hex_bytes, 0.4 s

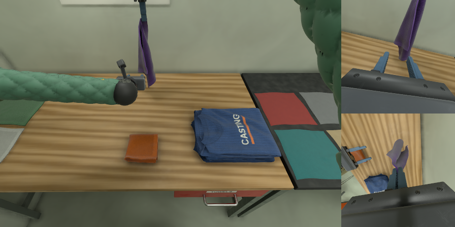R -113 266 783, 1 100 0, -1 0 100, 3. L -158 457 620, -1 38 93, 100 0 1, 49. Base. Head 0 48. Camera 1497, 0 75 66, 100 0 0

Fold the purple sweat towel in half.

800800800800800800FFF8008008008008008008D2800800800800800
